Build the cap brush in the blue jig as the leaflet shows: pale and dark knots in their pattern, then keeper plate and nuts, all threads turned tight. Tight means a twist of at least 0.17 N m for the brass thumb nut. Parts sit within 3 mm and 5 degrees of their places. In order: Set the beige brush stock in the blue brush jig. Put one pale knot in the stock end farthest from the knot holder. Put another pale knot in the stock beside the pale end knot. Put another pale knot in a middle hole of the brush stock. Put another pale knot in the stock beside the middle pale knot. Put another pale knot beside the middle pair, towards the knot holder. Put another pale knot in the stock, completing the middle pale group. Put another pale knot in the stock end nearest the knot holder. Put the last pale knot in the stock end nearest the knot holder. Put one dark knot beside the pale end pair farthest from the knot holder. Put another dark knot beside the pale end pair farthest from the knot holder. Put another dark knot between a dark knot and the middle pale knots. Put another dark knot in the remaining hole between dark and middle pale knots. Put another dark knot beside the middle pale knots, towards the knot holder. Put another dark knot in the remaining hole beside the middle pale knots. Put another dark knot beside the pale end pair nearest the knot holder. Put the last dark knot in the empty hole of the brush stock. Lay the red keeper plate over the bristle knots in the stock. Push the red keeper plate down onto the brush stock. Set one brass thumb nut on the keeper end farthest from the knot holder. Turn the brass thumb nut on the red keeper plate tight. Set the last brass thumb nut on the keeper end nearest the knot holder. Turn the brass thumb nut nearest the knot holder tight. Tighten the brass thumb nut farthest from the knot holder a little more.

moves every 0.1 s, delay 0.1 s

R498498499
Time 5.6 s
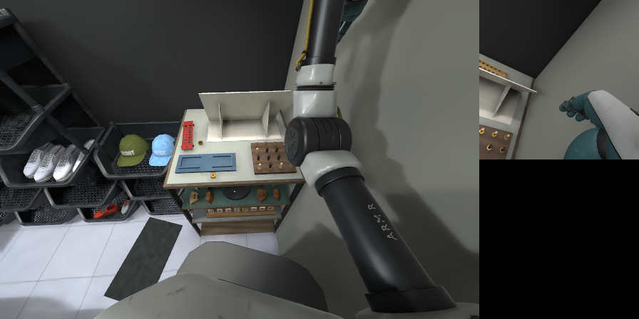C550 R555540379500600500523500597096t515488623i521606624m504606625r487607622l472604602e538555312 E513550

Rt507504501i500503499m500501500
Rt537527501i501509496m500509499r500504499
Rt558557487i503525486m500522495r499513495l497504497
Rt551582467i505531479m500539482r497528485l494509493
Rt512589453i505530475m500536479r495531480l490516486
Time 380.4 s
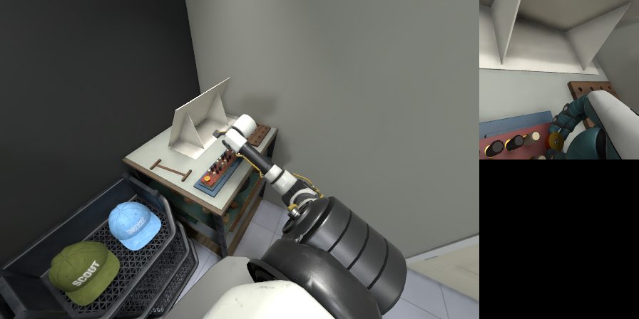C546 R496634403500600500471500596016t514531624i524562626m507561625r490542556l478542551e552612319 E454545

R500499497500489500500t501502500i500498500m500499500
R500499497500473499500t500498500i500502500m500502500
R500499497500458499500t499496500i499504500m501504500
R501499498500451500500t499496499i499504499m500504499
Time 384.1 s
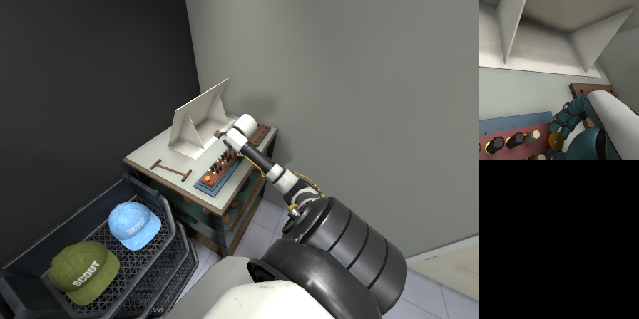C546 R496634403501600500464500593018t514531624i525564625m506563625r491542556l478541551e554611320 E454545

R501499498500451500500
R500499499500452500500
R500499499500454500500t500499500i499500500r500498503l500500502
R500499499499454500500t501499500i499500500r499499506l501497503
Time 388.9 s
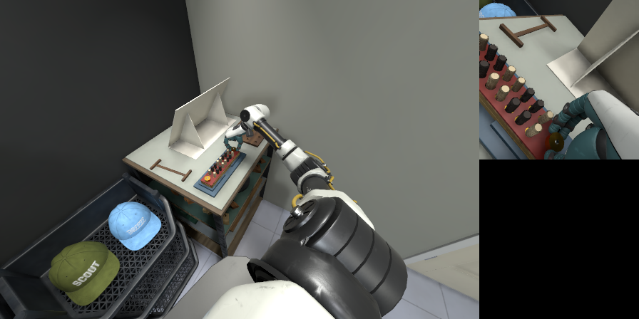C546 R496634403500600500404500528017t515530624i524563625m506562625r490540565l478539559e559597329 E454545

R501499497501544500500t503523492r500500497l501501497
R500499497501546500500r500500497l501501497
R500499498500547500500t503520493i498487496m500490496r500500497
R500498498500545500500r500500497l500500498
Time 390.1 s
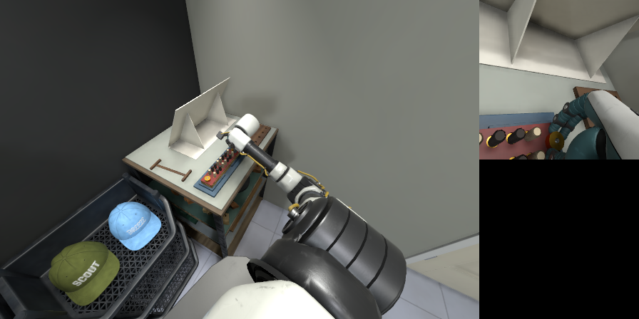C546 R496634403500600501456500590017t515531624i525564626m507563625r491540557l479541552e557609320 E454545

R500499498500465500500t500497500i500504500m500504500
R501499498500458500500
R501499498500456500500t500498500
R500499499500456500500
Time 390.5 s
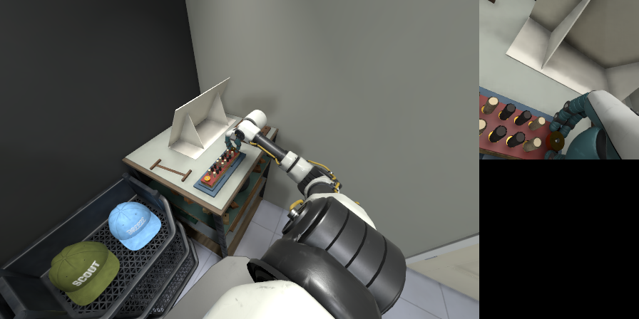C546 R496634403501600500422500562024t515528624i525567626m507567625r491540558l478540553e563601324 E454545

R500498499500458500500
R499498497500472501500t500499500r500500502l500500503
Ri499500500r499501505
R501499497500498500500r500500505
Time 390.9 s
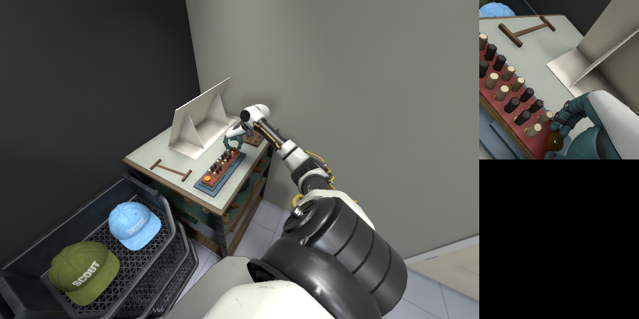C546 R496634403500600500402500519025t514527624i524567626m507567625r490540560l478540555e558597330 E454545

Rl500500502
Rr500500502
Rt501505500i500494500m500495500r500500503l501499504
R501500498
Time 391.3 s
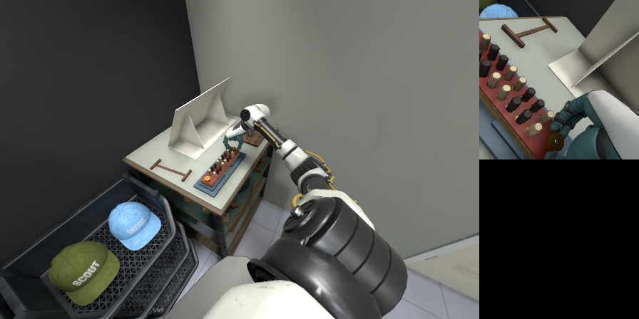C546 R496634403500600500402500519024t514528624i524567626m507566625r490540564l478539557e558597330 E454545

Ri500494500m500495500
R502500498500501500500t500501499i500497499m500499499
R502500498500511499500t501509498i499494498m499496498r500501499l500501499
R502500498500528499500t502517494i498490496m499492496r500500497l500500497
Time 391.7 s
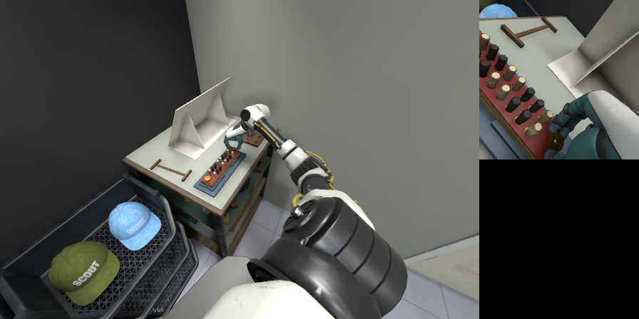C546 R496634403500600500403500524018t515530624i524564626m506563625r491540565l479539560e559597329 E454545

R501499497501541500500t503522493i498487496m499489496l501500497
R501499497501546500500m500490496r500500497l501500497
R500499497501547500500t503520493i498486496r500500497l501501497
R500499498500547500500i497486495
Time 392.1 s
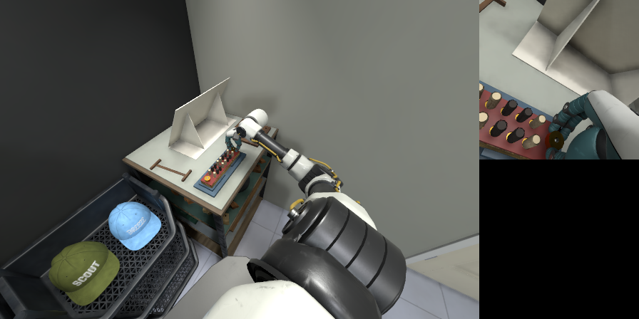C546 R496634403501600500432500574016t515532624i525563626m506562625r491540562l479539556e562602323 E454545

R500499498501538501500r499500497l500500498
R500499498501521500500r499500497l500500498
hold
hold
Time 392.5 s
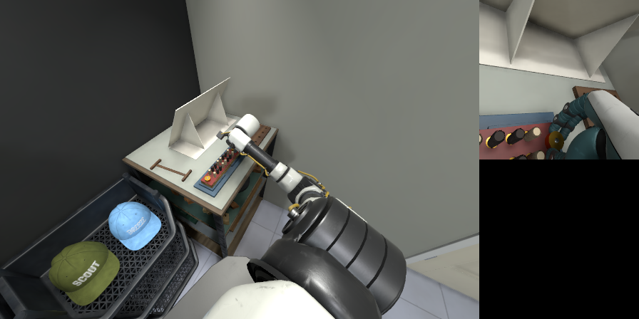C546 R496634403500600501461499592016t514532624i524563626m506562625r490540558l479540553e556610320 E454545

Rr500501498l500501498
R501499498500499500500t502515495i498490497m499493497r500501499l500501499
R501499498500496500500t501505499i499497499m500497499l501500500
R501499498500490500500t500499500i500501500m500501500r500499501l500499501
R501499498500477500500t500497500i500503500m501503500
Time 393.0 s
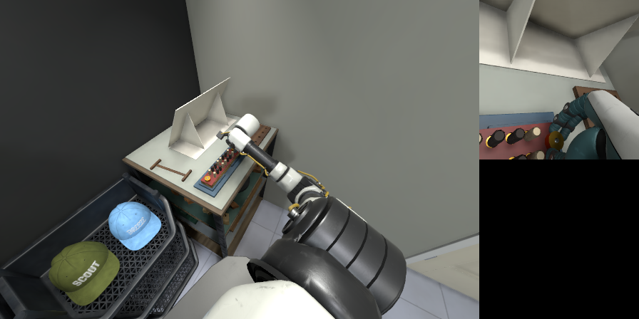C546 R497634403500600501459500591016t515532624i524564626m506562625r490540557l479541552e557609320 E454545

R500500498500465500500t499496500i500503500m500504500
R500499499500458500500
R500499498500456500500
R500499498500456500500
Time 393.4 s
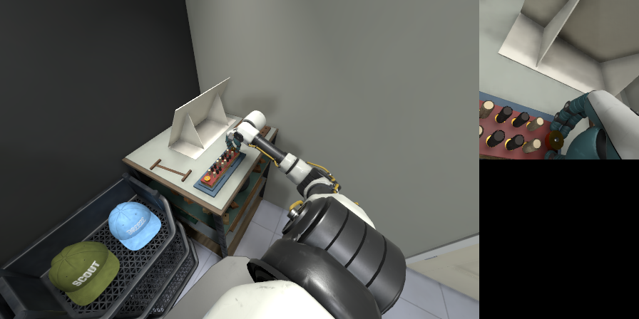C546 R496634403501600500421500562025t514528624i524568626m506566625r490539558l478540553e563599326 E454545

R500499498500458500500r500500501l501500501
R499499498500472501500
R499498497500488501500
Rr500500502l500500502
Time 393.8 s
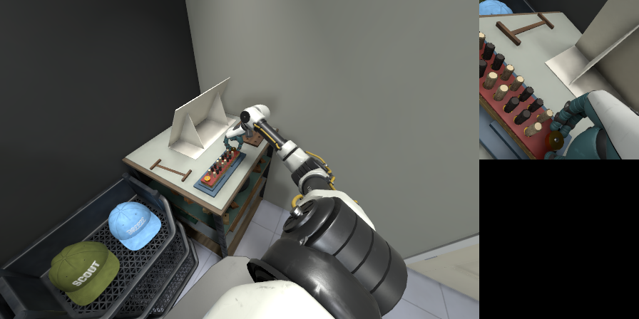C546 R496634403500600500402500520025t514527624i524568626m506567625r490539559l479540554e558597330 E454545

Rr500500503l500500503
Rt501500500r500501503l500500503
Rr500501503l500500503
Rt501504500i500493499m500495500r500501504l500500504
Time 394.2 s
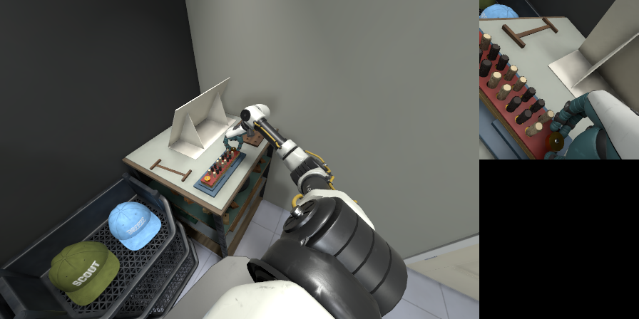C546 R496634403500600500402500519025t514527624i524568626m506567625r490539562l478539556e558597330 E454545

R501500498
Rt500504500i500494500m500495500
R502499498500501499500t500499500i500499500m500499500
R502499498500504499500t501508498i499495499m500496499r500500499l501500499
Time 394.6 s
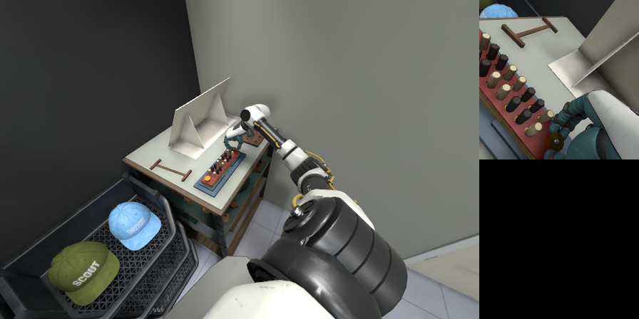C546 R496634403500600500402500519019t515530624i524564626m506563626r490540566l478539560e558597330 E454545

R502500498500518500500t501516495i498491497m500492497r500500497l501500497
R501500497500533500500t502522493i498488496m499489495
R501499497501544500500t502520493r500500497l501500497
R501499497501547500500t503520493i498486496m499489495r500500497l501500498
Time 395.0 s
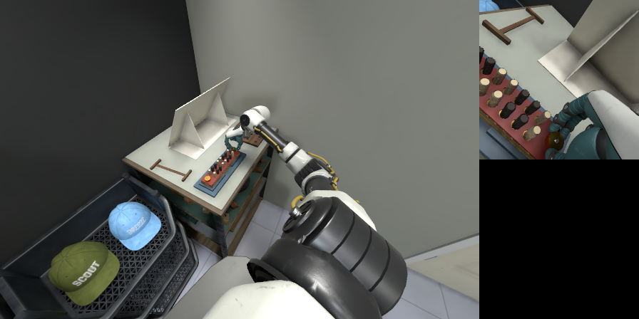C546 R496634403500600500412501547016t514532624i524564626m506562625r490540563l479539557e563599326 E454545

R500499498501547500500l500500498
R500499498500545500500r500500497l500500498
R500499498500531500500i497487495l500500498
R501499498501515500500t502518494i497488496m500491496r500501497l500501498
